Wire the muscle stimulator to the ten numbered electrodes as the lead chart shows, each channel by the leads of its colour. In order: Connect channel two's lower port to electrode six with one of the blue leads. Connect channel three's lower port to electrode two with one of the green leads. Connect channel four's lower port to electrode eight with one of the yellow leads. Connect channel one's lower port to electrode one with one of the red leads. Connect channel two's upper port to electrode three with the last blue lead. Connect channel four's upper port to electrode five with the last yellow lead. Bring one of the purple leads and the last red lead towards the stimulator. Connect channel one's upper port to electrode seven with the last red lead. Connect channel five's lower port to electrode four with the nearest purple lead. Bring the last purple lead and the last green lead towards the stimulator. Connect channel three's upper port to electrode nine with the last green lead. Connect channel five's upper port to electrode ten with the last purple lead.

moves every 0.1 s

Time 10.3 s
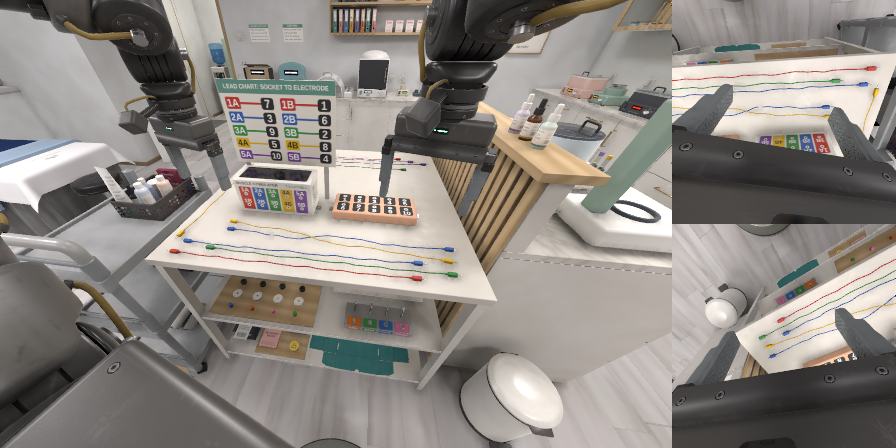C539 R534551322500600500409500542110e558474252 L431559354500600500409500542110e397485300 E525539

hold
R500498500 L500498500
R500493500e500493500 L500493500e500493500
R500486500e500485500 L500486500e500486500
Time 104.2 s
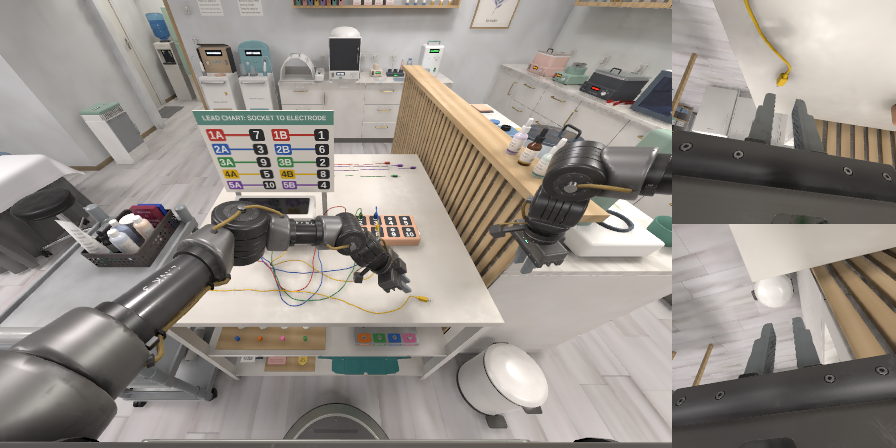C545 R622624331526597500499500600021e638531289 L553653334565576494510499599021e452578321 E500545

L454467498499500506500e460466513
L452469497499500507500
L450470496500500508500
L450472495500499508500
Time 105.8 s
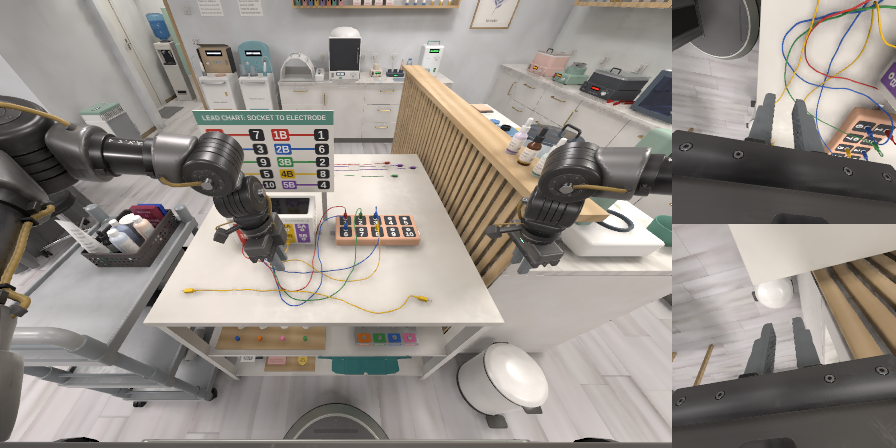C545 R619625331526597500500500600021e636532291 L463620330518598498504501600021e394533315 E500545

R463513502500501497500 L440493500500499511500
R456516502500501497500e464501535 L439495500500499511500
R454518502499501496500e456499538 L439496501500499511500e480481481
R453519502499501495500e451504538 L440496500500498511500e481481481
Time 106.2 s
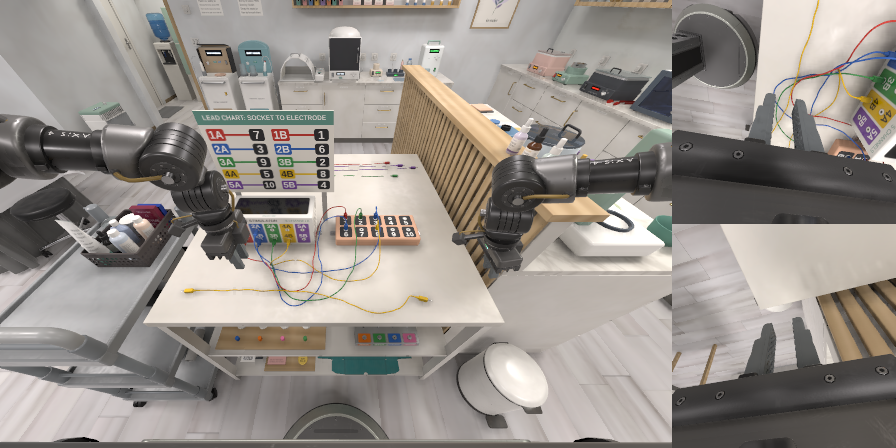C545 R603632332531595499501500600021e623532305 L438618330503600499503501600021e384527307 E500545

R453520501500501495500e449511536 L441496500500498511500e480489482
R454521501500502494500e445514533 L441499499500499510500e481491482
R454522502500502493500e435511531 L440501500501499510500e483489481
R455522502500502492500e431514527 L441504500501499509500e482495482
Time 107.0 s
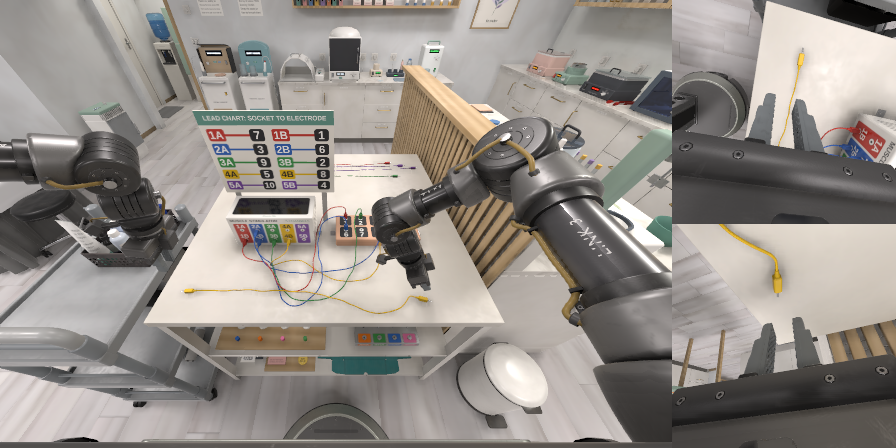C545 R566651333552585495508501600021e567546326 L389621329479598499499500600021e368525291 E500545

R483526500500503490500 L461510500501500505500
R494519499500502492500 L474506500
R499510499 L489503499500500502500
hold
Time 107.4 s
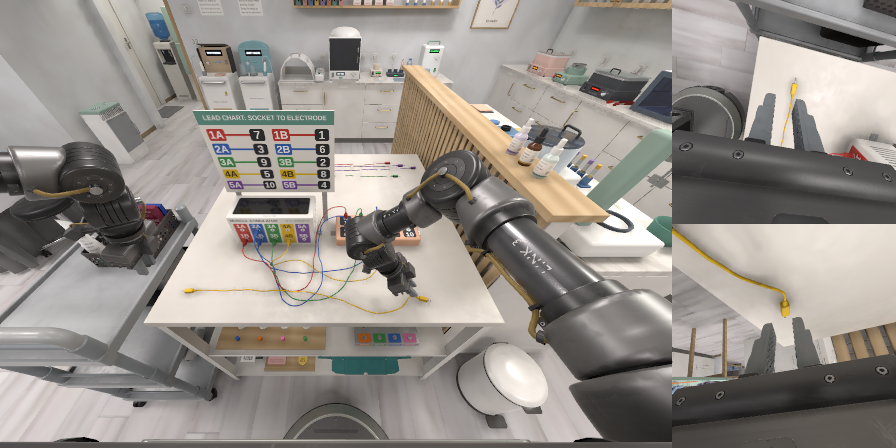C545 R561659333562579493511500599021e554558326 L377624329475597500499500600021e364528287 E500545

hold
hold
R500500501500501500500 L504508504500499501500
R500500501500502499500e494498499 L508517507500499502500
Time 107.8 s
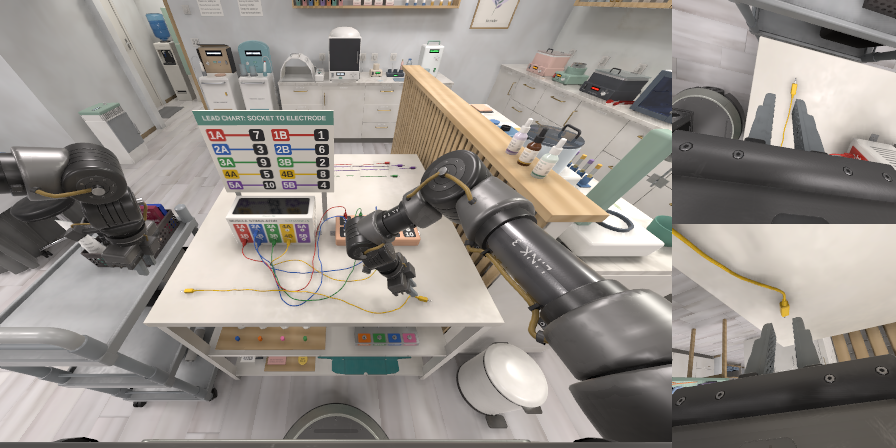C545 R561659333561579493512500599021e554557326 L378625330474596500498500600021e364529289 E500545

R501500501499503498500e490499499 L513527511500499505500
R501500502499504498500 L515533513500499507500
R500501502500504498500e491503499 L516538514500499509500
R501501501500504498500 L515540514500499511500
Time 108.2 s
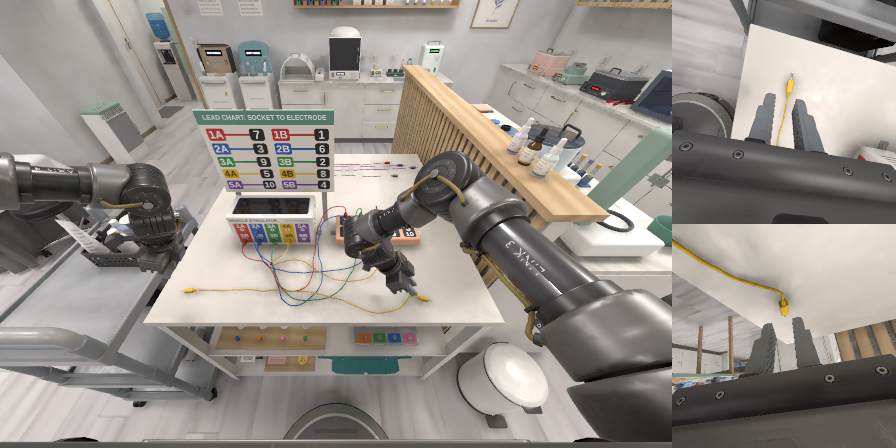C545 R561659334563577489517500599021e550557325 L384638335465594499497500600021e375536302 E500545

R501501501500504498500 L511541512500498513500
R500500501499504498500 L507540510500498513500
R500500501499504498500 L502534506500498511500e536529523
R500500500500503498500 L498527503500499508500e525524515
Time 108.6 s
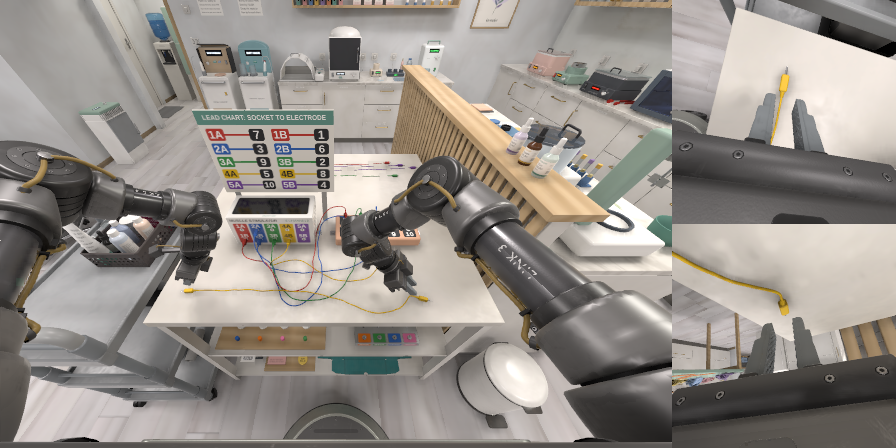C545 R561659334564575485523500597021e548559324 L387655339449586497494500600021e392550315 E500545

L497514501
L498505499500500502500
hold
hold
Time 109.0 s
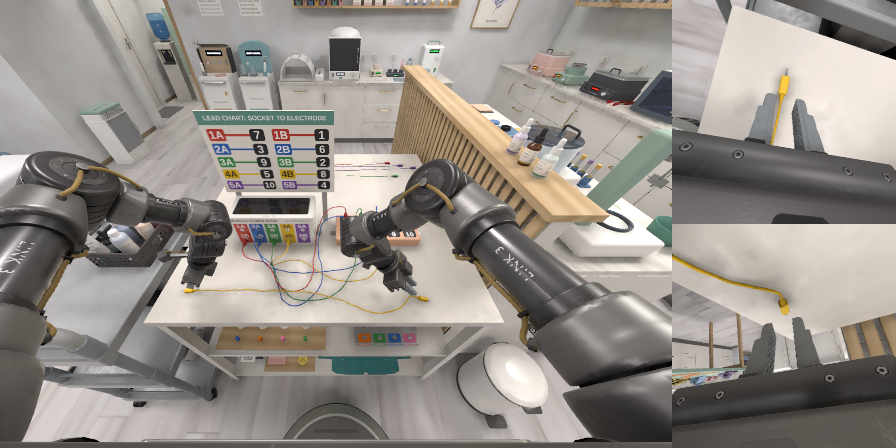C545 R561660334565574484524500597021e547560325 L386659339445584496494500600021e396554318 E500545

hold
hold
R507508499 L494508500
R514516497 L488517500e493514496
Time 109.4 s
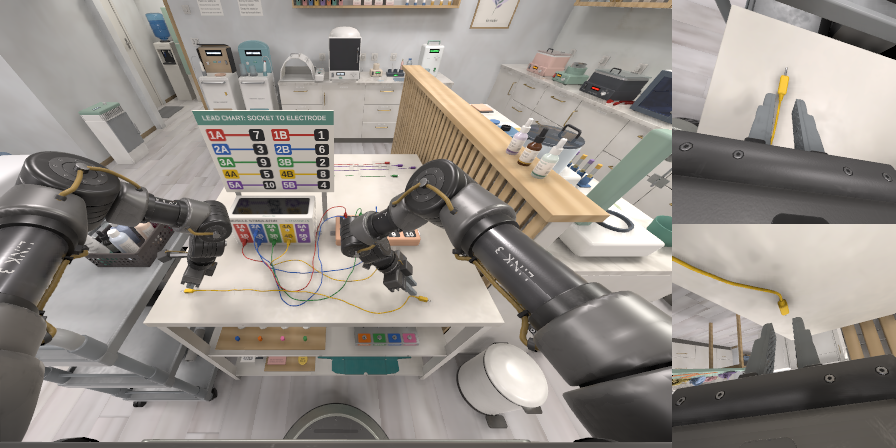C545 R562661334565574484524500597021e548561325 L385660340445584497494500600021e395555317 E500545

R518519496500501500500 L486521499e490520494
R516517497 L488519500e491519494
R513514497 L490516500e493516495
R510512497 L491512499e493513495
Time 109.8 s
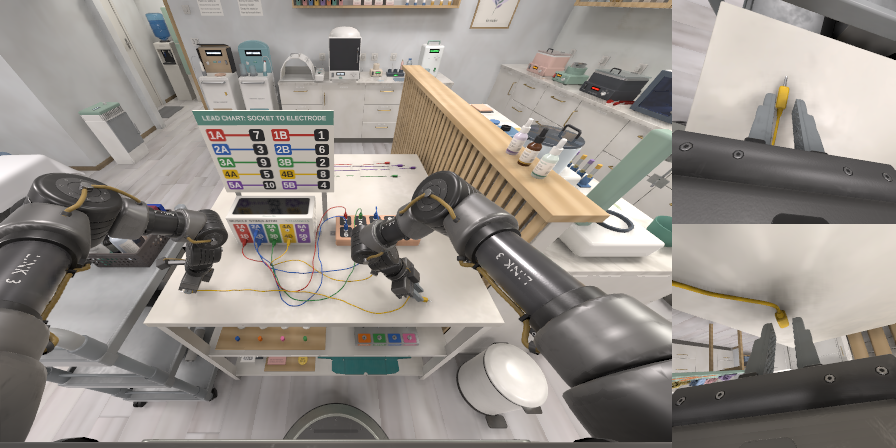C545 R569668333565574484525500597021e552566325 L380668339445584496493500600021e392563315 E500545

R507508498 L494508499e495509496
R505505499 L496505499e495507496
L498503500
hold
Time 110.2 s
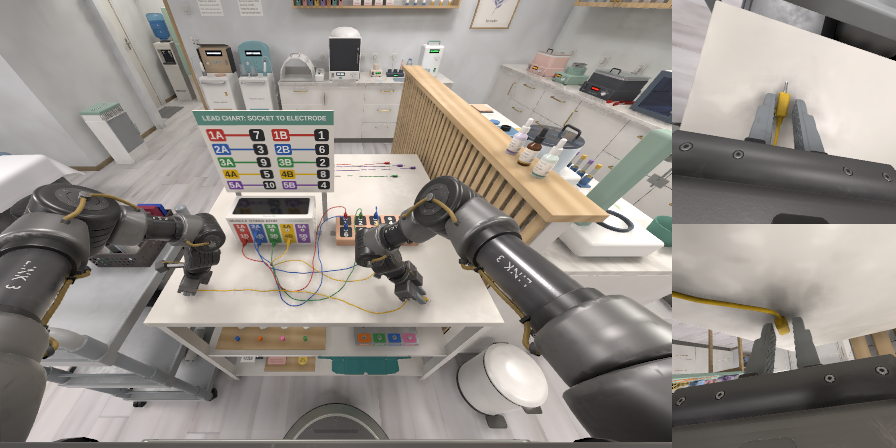C545 R571671332565574484525500597021e553568325 L378671339445584496494500600021e390566314 E500545

hold
R500500500500500500479 L501500500500500500479
hold
hold
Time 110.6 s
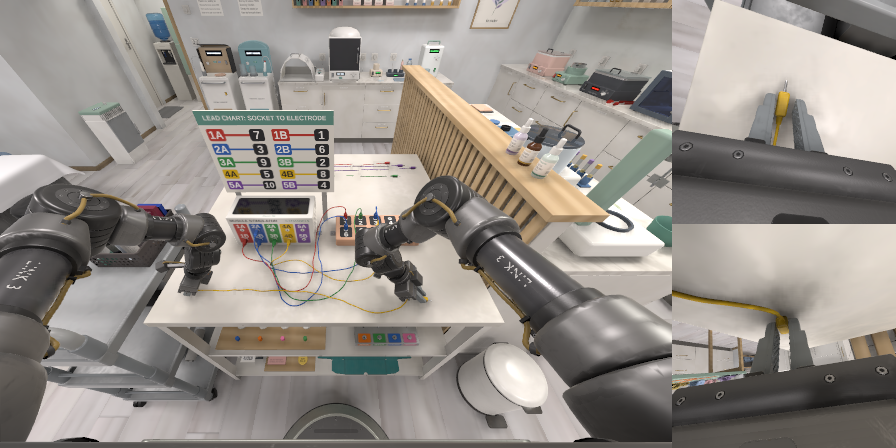C545 R571671332565574484525500597012e553568325 L378671339445584496494500600021e390566314 E500545

hold
hold
hold
hold
hold
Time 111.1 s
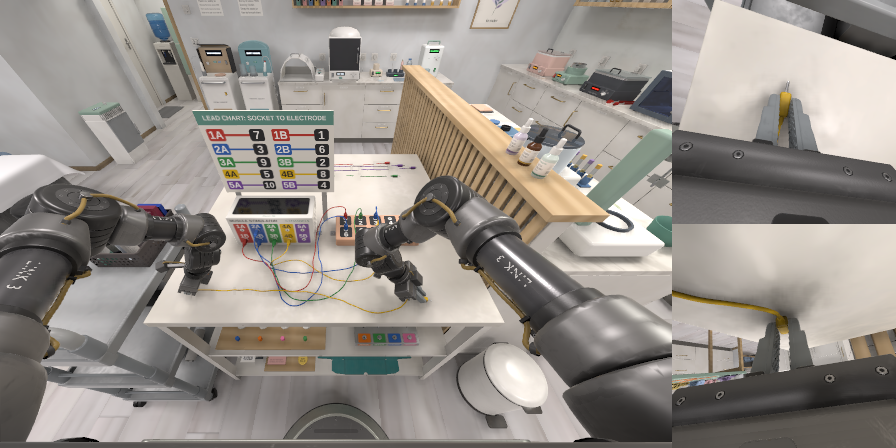C545 R571671332565574484525500597012e553568325 L378671339445584496494500600012e390566314 E500545

R500498500 L501498499
R499489501 L504491500
R498479504501500501500 L508482501500502500500
R498472511503502505500 L517476503500507500500
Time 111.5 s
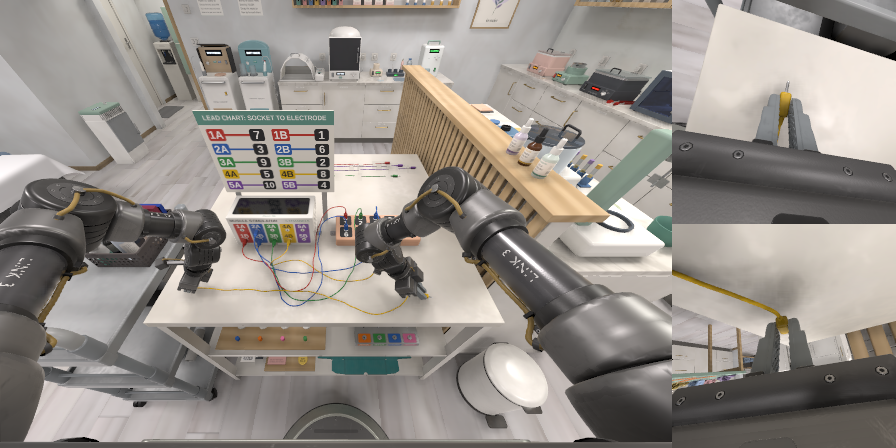C545 R570665334564575485524499597012e554564325 L380666339445584498496500600012e390563314 E500545

R499469517506505509500 L526473505500511500500
R499470523509506512500 L535474508500515500500
R500473527510507514500 L540477510500517500500
R500477530511507515500 L541481511500517501500
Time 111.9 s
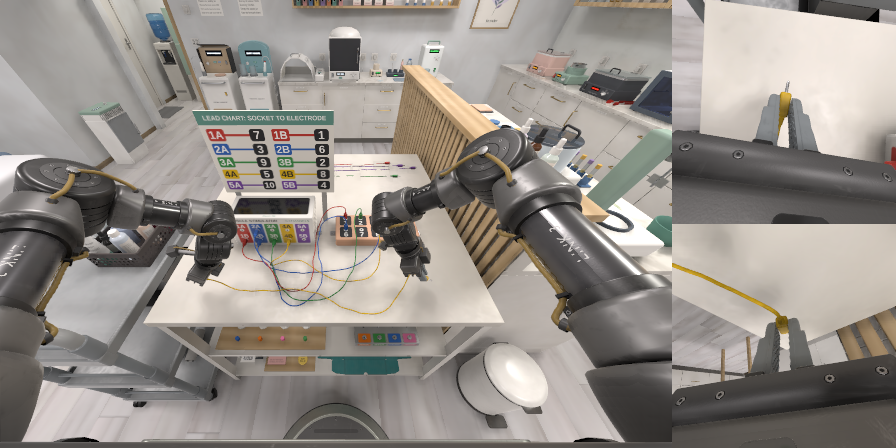C545 R570653344549587490534492594012e567549327 L395656343446584510518500598012e394556316 E500545

R500480531511507515500 L541484511500518500500e524486512
R500483531511507514500e539485494 L540488512500518500500e526485512
R501484532511507514500e541494493 L539490512500518500500e530483511
R502486533511507514500e539496492 L539491512500518500500e529485509
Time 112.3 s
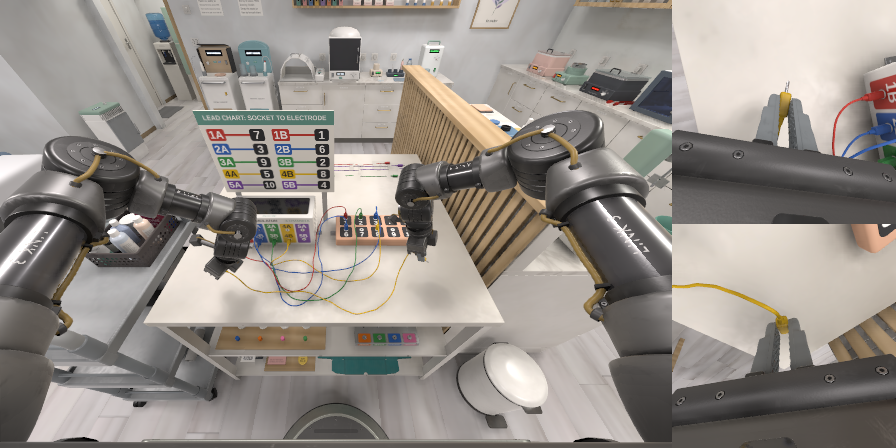C545 R570646357529596500546486588012e583542324 L412651348450584524543500590012e405550321 E500545

R502488533511507515500e537500491 L538491513500518500500e524489507
R501489532511507515500e535505491 L535494512500517500500e520495505
R501490533511507514500e532506490 L534495513500518499500e516494504
R501492533511506514500e527505491 L533496513500518499500e513498503
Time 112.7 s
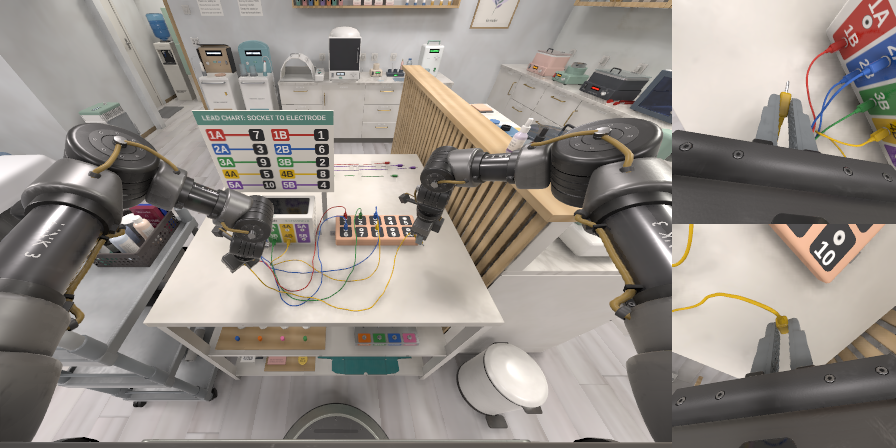C545 R570641371509599513557484580012e597543321 L426648354458584535564500576012e414546324 E500545

R502493533511507514500 L531497514500518500500e508502502
R501494533512507515500 L529498514500518500500
R502496533512507515500 L528499514500518500500
R501497532511506514500 L527499514500518500500
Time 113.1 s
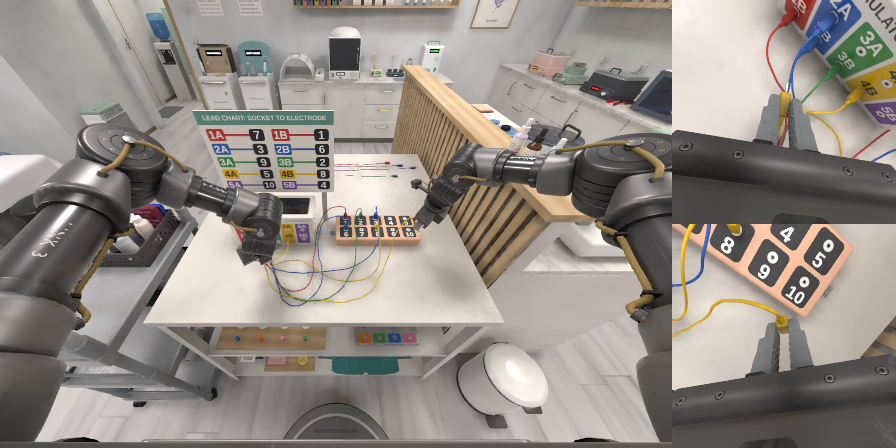C545 R571639385491595529568485571012e606546317 L438647359468584545582501557012e417547324 E500545

R501498533511507514500 L525500514500518500500e499503500
R501499533511507515500 L523500515500518499500e490509499
R501501532511507515500 L520501515501518499500e486511498
R501503531512507515500 L518502516501518499500e487509499
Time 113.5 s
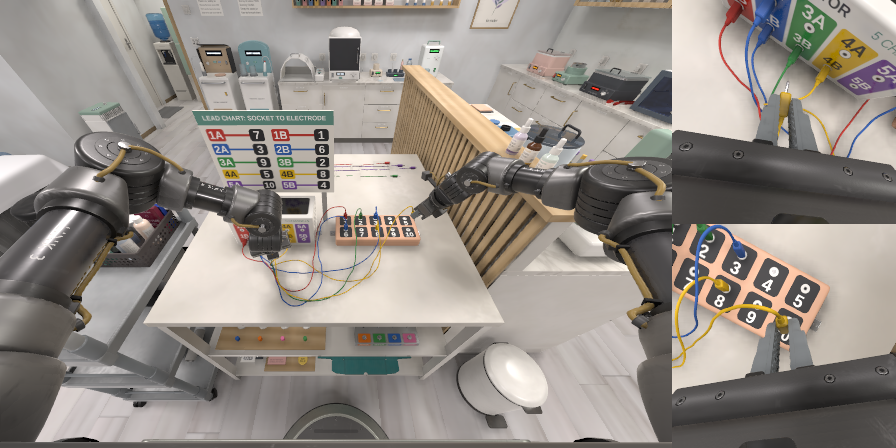C545 R572639399476586545578490562012e611554315 L448648366481584551594500534012e415549324 E500545

R501506531512507514500 L516503516500518500500
R501509530511507514500 L515503516500518500500
R501511529511506514500 L512504515500517499500
R500515524509505512500 L508504514500514499500e486507496
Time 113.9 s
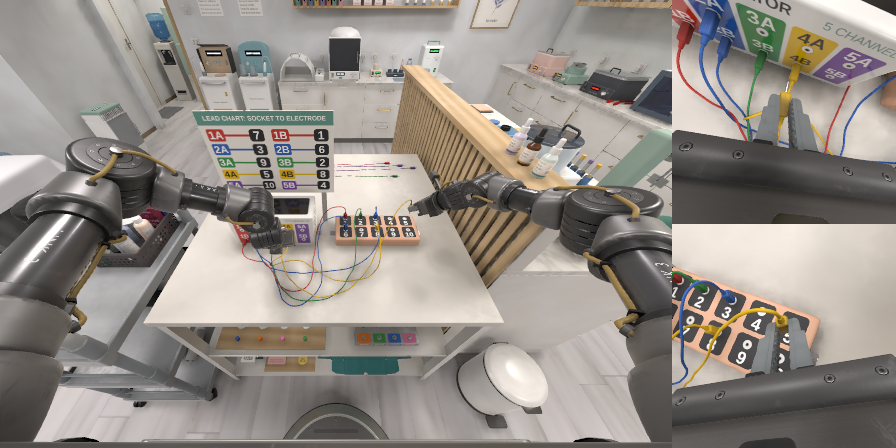C545 R573643411465572560585497553012e612565314 L453649373494584554599500510012e411551323 E500545

R500518519507504509500 L505503513500511500500e487512496
R498519512 L503503512500507500500
R498517506502501502500 L502502512
R499510502 L501501508500501499500
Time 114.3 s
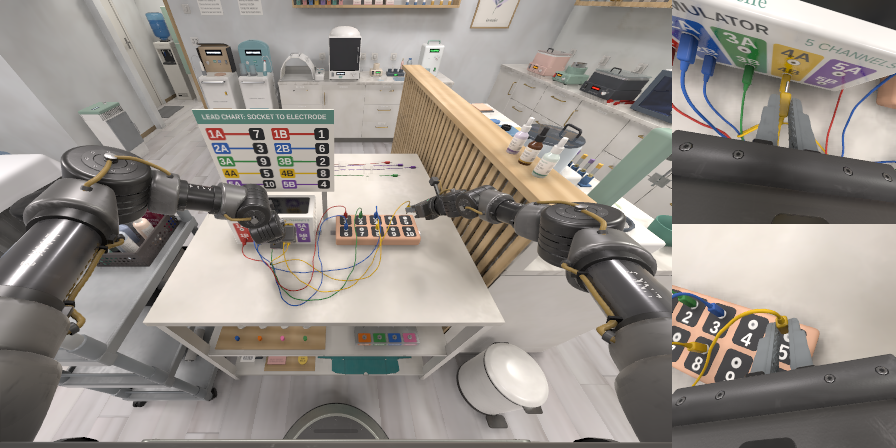C545 R573649416463567564586500550012e608574314 L455650378499584555600500502012e408554322 E500545

hold
L500499500
hold
hold
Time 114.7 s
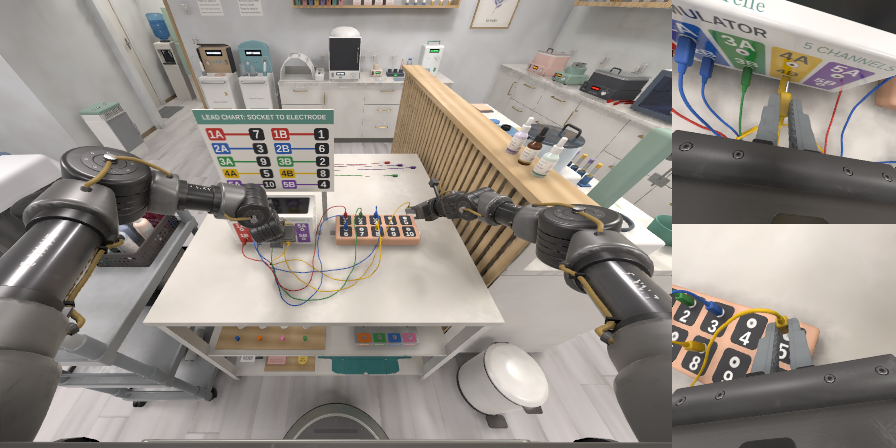C545 R573649416462567564586500550012e608575314 L455650378500584554600500501012e408554322 E500545

hold
R499506501 L500501505
R498512501 L501501510
R498513500 L501500511
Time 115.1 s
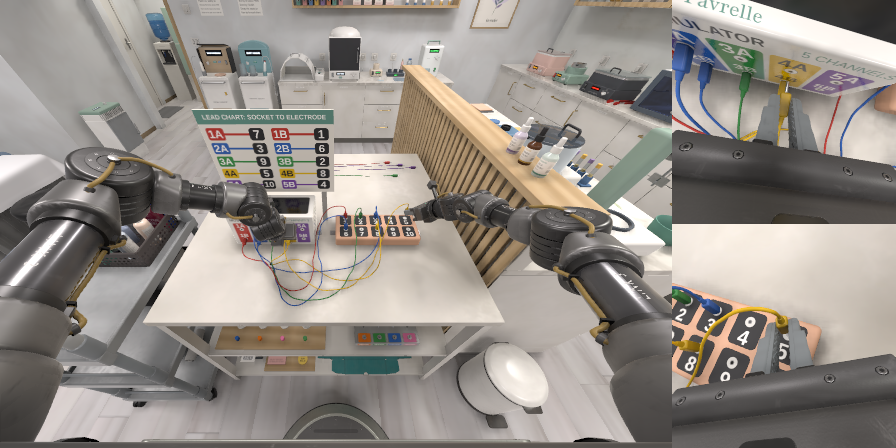C545 R572653416462567564586500550012e606577315 L455650381500584554600500501012e409554323 E500545

R500510500 L500500509
R500509500 L500499509
R500509499 L500499510
R500509499
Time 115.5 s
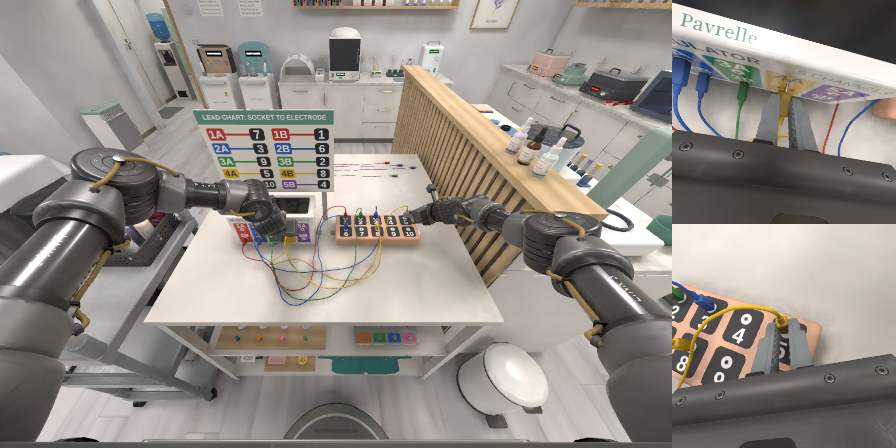C545 R572655417462566565587500550012e604580315 L455650385500584554600500501012e410555324 E500545

L500501505501500501500
hold
hold
hold
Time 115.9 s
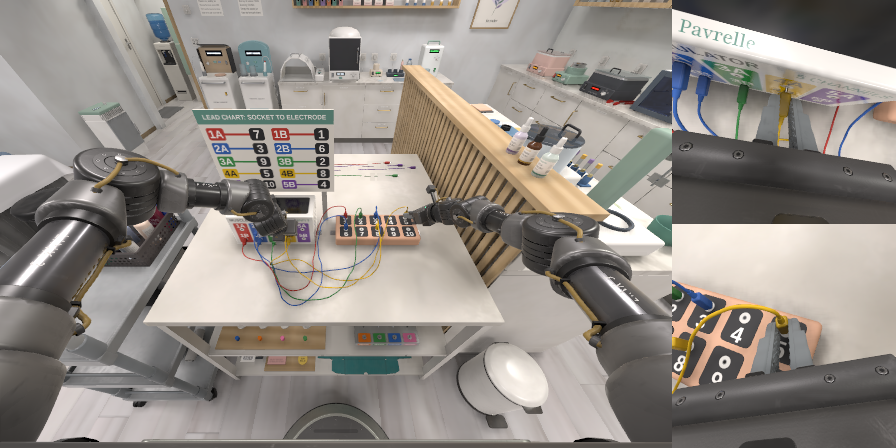C545 R572656416462566565587500550012e603581315 L455650385499584555600501501012e411555323 E500545

R499507500 L500500506
R499511500 L499500511
R499514500 L499500514
R499516501 L500500515
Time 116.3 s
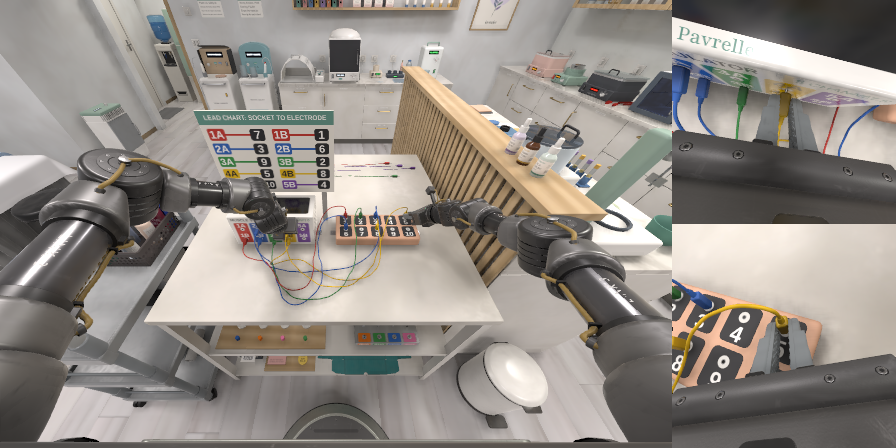C545 R572657418462565566587500550012e602582316 L455650388499585553600500501012e412556325 E500545

R499516501 L500501515
hold
hold
R499505500 L499500504
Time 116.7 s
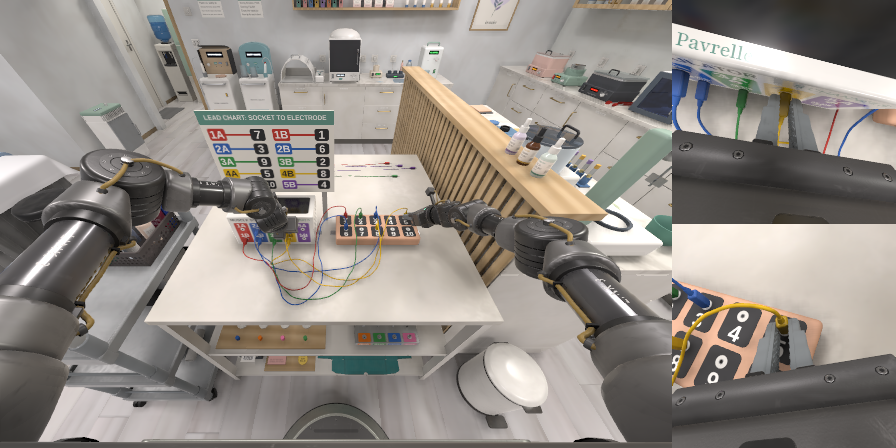C545 R573658418462565566587500550012e601583316 L455650388499584554600501501012e413556325 E500545

R499500500 L499500499
R500498500 L500500497
R500498500
L500500498
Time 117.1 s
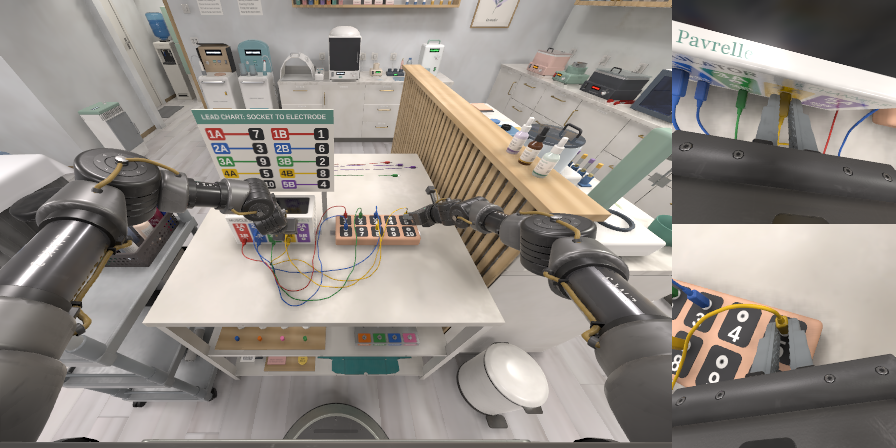C545 R572657416462567564586500550012e603581314 L455650386499583555600500501012e411555323 E500545

hold
hold
R500498500500500500510 L500500498499500500510
R500498500500500500509 L500500498499500500509
hold
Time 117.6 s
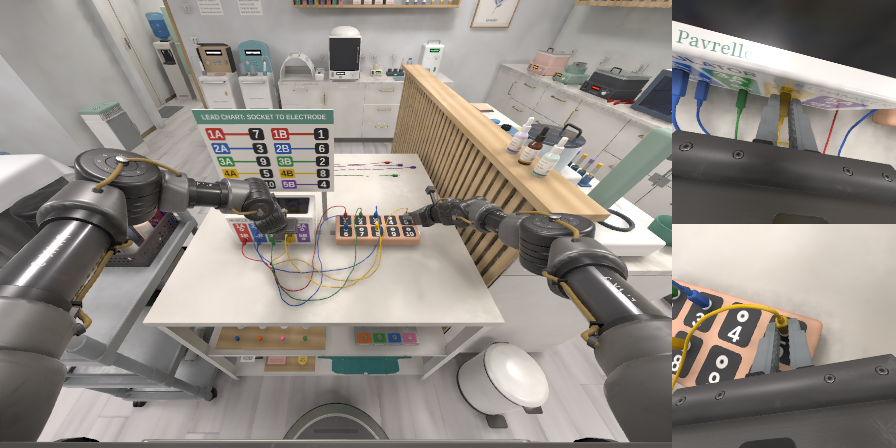C545 R572657416462567564586500550015e602581315 L455650386499584555600500501012e411555323 E500545

hold
hold
hold
R502497495500501499500 L500496498
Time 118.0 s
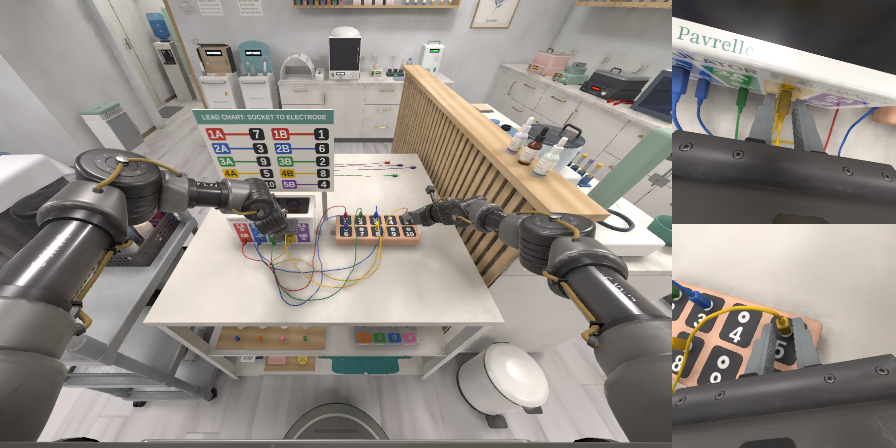C545 R572657416462567564586500550021e603581315 L455650386499584554600500501021e411555323 E500545

R505488487499502499500 L500490493
R506477477497504499500 L500483488500501500500
R504469467495506499500 L500477483500502500500
R499465461495508498500 L501473480500502500500e490477496
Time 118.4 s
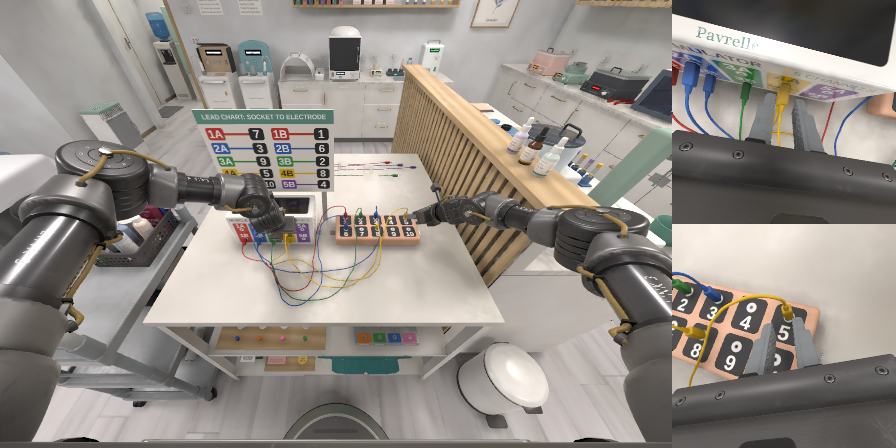C545 R574649408467570564589501545021e616572310 L455644381500584555600500500021e408551322 E500545

R494465459494508498500 L500471478500502500500e491474496
R489466459494508498500 L500470477499503500500
R487467459494508498500 L501471477499503500500
R484467459494508498500e509471496 L501470476499503500500
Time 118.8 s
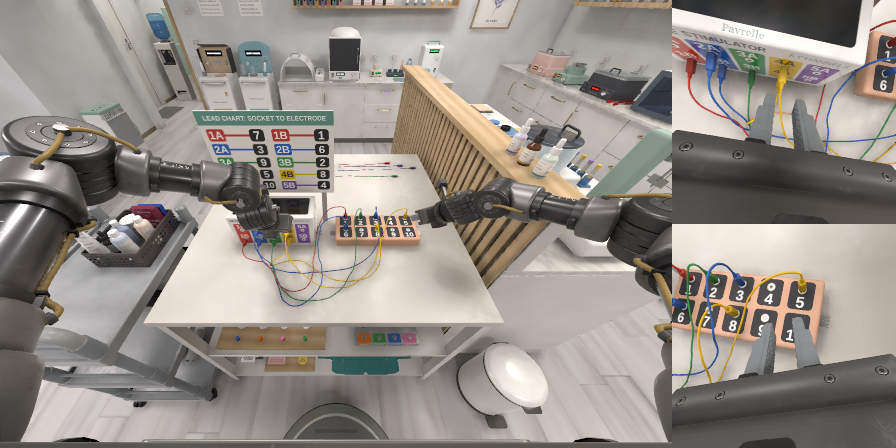C545 R571635391477575562594501534021e626561304 L455632372502584554600500496021e403541320 E500545

R482467459494507499500 L502470475499503500500
R480469460494506499500 L501470475499503500500
R479470460494506498500 L501471475499503500500
R477470460495506498500 L502472474
